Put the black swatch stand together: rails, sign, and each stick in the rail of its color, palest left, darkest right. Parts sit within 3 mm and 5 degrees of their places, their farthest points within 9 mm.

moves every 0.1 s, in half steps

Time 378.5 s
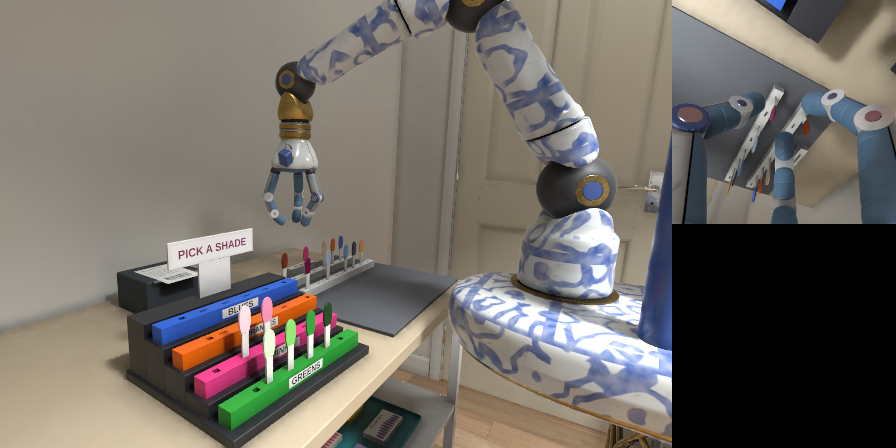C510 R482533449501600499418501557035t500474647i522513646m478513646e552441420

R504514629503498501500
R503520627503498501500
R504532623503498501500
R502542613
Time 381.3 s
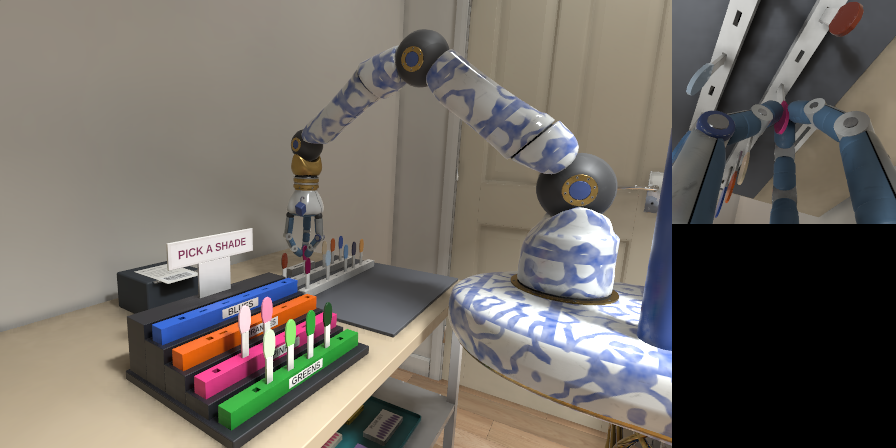C510 R485560488500600500416500555003t500491646i508506645m493506645e539458441

R502448495t500520488i482487486m519486485
R501430487i484488487m517486487
R500422461i485488488m516486488
R502424433499500498500
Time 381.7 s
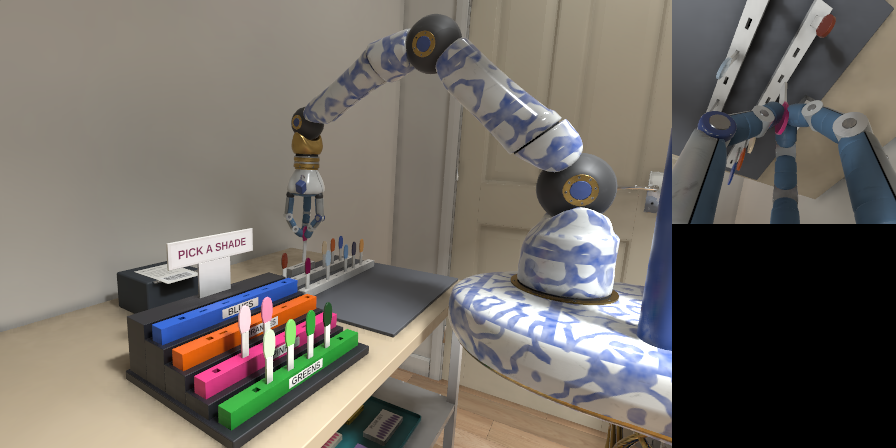C510 R485547485499600500416499555000t500492646i506505644m495505644e543452437

R503440405499502498500i485487488m515486487
R504456387499502496500
R503472377499502496500
R503482373m514485487
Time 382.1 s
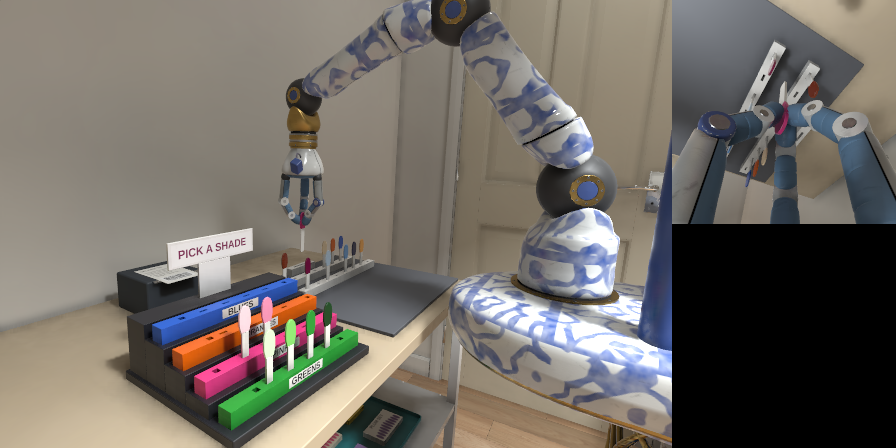C510 R485536462501600500417501556000t500492646i506505644m495505644e550443425

R502490371497504499500
R502492371497504497500
R503496373i486486488m514484487
R505500372497502497500
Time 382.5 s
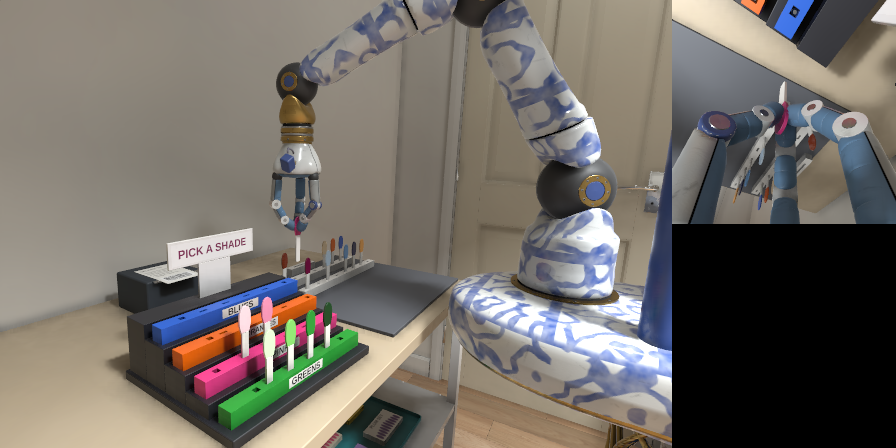C510 R484535435502600499418502558000t500492646i506505644m495505644e555439414

R505504372
R503508373497502499500
R503516373497502499500i487486489m513484488
R503522379497502499500
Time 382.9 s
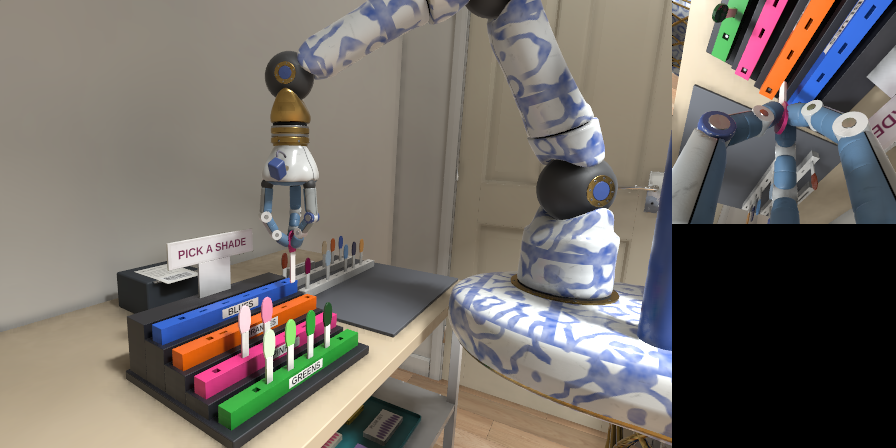C510 R484537408503600498419503559000t500492646i506505644m495505644e556439406

R503532401499502498500
R502540426499502498500e482516464
R500540460m512483488
R501534485
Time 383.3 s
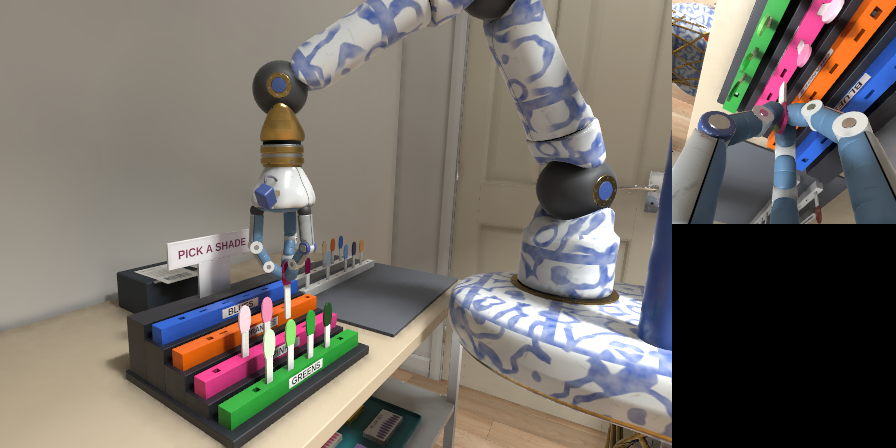C510 R483544392504600498420504560000t500492646i506505644m495505644e552442399

R500520500498500501500
hold
Rt500520487i488486490m511483489
hold
R500500500
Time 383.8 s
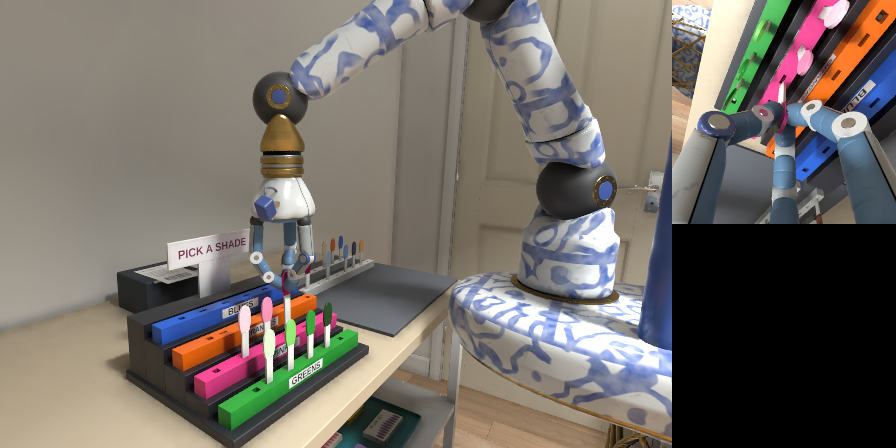C510 R483547391504600497420504560000t500491646i506504644m495504645e551443399

R501504497
R500508496
R499510496t500521487i489486490m510483489
R499510498
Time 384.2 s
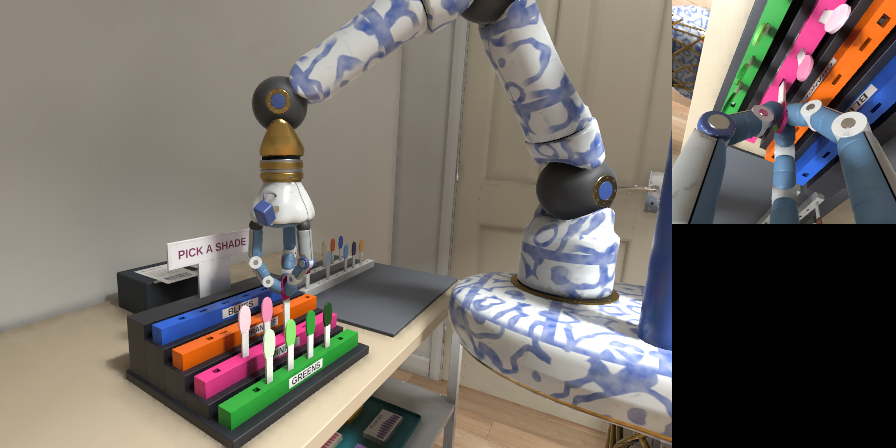C510 R483549391504600497420504560000t500491646i506504644m495504645e550443399

R500510500
R503512501
R500512500t500521486i490486490m509482489
R500512500
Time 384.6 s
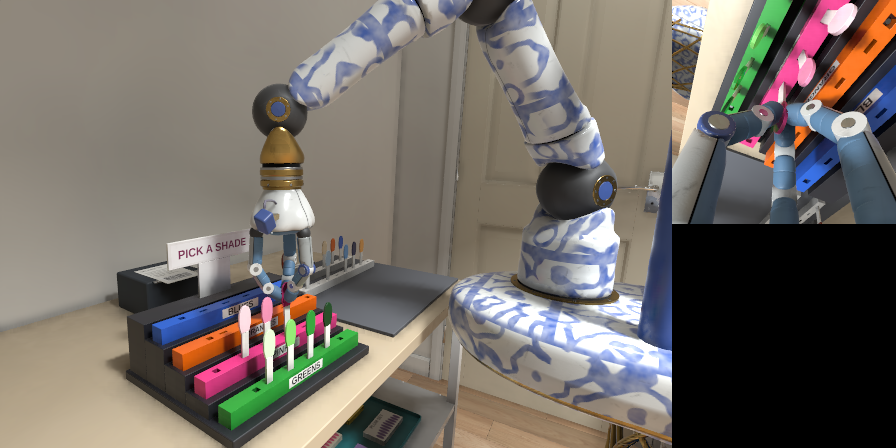C510 R483551391504600497420504560000t500491646i506504644m494504645e549444398

R503510501500500504500
R504510500498498507500i491486491m509482490
R503508501
R500510500
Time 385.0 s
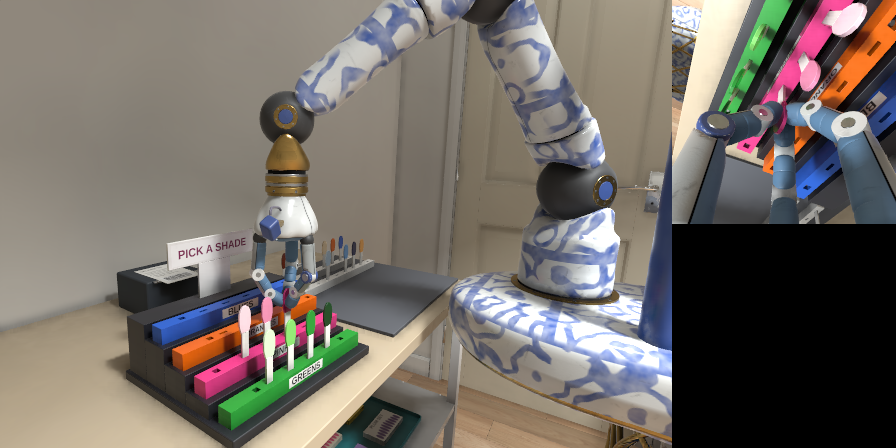C510 R484553391501600497419502559000t500491646i506504644m494504645e550443399

R500506500
hold
R500500500
hold
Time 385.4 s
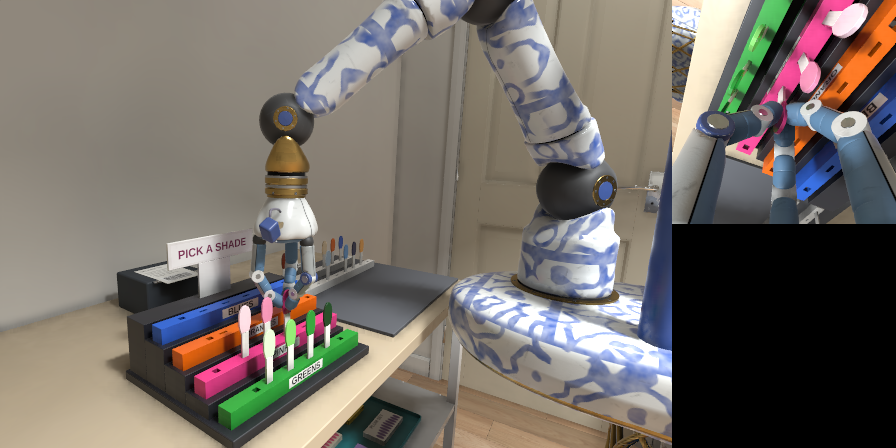C510 R484554391501600497419502559000t500491646i506504644m494504645e550444399

Rt500522486i492486491m509483490
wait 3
R501498502t500512494i495494497m506493496
Rt500499500i499500500m501500500
R500498500i501500500m499500500
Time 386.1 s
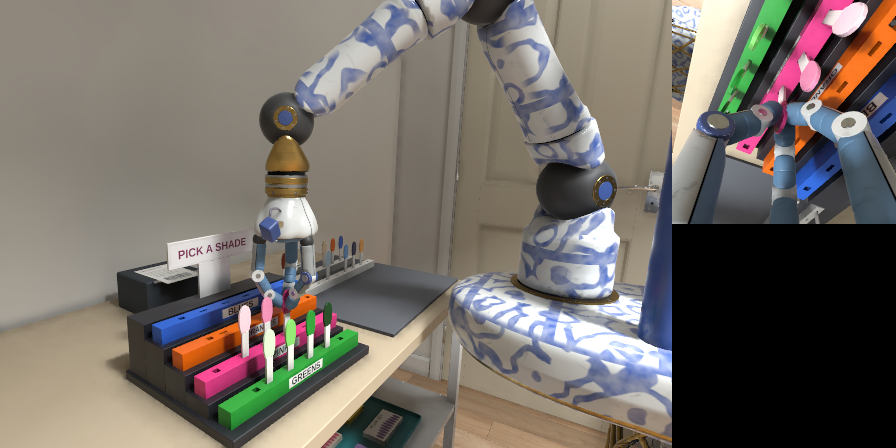C510 R484554391501600497419502559001t500490647i507505645m494505645e550444399

Rt500499500i501500500m498500500
Rt500499499i502501499m498501499
R500498500t500498499i503501499m497501499
R500488500t500491499i510505500m490505500
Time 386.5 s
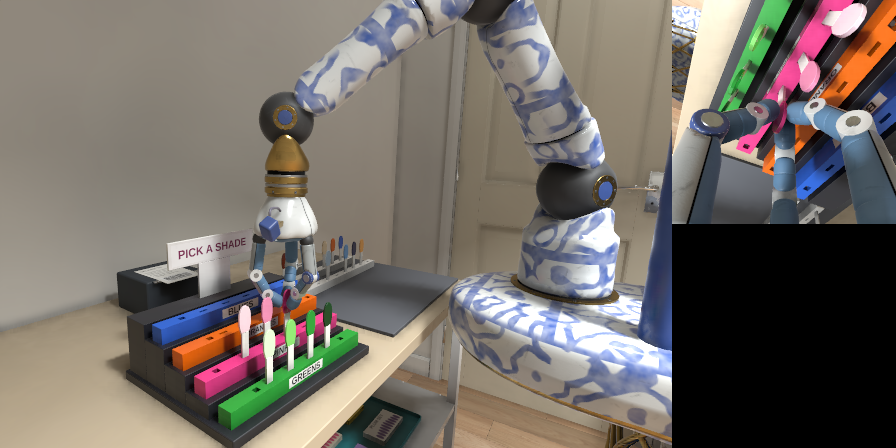C510 R484553391501600497419502559007t500487646i509506644m492506644e550444399

R501476502t500485500i514508502m485507502
R501460502t500488500i511506502
R502450506t500494501
R500454523
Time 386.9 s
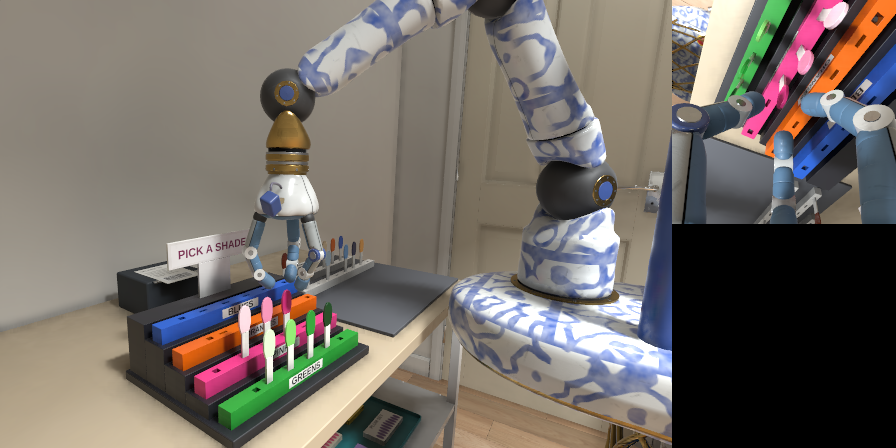C510 R484545392500600497419502559035t500474647i521512646m478512646e553441400

R501464547m499501500
R500478579502498499500
R500488603
R502496617503498501500
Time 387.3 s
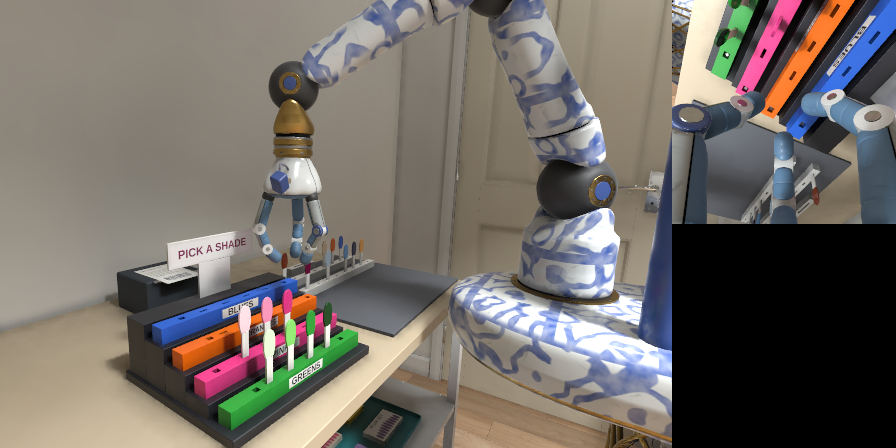C510 R485541409500600497419502558035t500474647i521512646m478513646e556439405

R503500621503498501500
R501502621503498501500
R500506620502498499500
R500510620502498499500
